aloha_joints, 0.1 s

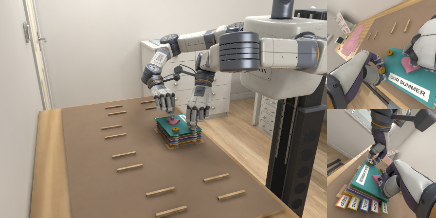R joints 73 51 -91 107 140 -33 -75, 461 -35 76, 0 51 -86, 0 86 51, 0, tips 21 44 81, 17 50 125, 6 43 75, -10 40 66, -22 39 60. L joints 99 12 -108 121 76 -106 158, 408 49 74, 0 0 -100, -64 -77 0, 17, tips 16 -32 123, 23 -64 125, 6 -65 125, -10 -40 62, -21 -40 56. Torso joints 671. Base. Camera 815 876 518, -31 -87 -39, -94 34 -2
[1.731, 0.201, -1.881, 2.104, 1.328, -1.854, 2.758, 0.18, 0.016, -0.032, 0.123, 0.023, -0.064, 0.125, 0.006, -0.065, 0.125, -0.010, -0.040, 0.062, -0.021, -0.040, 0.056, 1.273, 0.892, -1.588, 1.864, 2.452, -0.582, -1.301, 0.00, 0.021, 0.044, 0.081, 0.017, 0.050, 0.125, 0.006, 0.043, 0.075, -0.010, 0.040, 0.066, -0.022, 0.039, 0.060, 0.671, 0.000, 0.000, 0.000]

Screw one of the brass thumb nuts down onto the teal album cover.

[1.754, 0.209, -1.897, 2.132, 1.303, -1.822, 2.710, 0.03, 0.016, -0.042, 0.120, 0.023, -0.059, 0.124, 0.006, -0.059, 0.123, -0.010, -0.040, 0.059, -0.021, -0.039, 0.055, 1.275, 0.890, -1.592, 1.863, 2.449, -0.581, -1.297, 0.00, 0.021, 0.044, 0.081, 0.015, 0.056, 0.127, 0.006, 0.043, 0.075, -0.010, 0.040, 0.066, -0.022, 0.039, 0.060, 0.669, 0.000, 0.000, 0.000]
